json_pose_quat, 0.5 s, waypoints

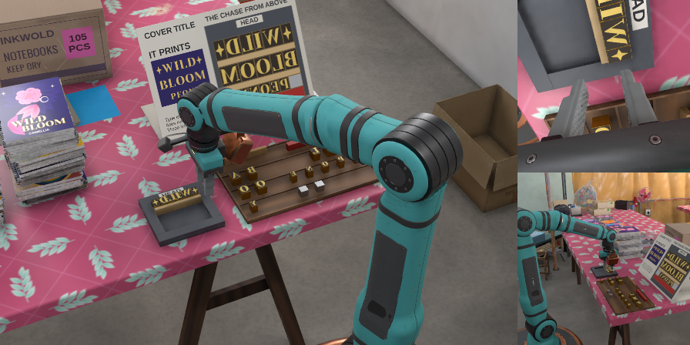R 518 194 62, 4 1 -100, 100 2 4, 35. Camera -857 647 1378, 69 -29 -66, -40 -92 -1
{"arm": {"position": [0.518, 0.194, 0.062], "rotation": [0.010, 0.700, 0.714, 0.015], "gripper": 0.035}}

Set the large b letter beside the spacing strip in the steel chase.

{"arm": {"position": [0.549, 0.081, 0.059], "rotation": [0.005, 0.700, 0.714, 0.004]}}
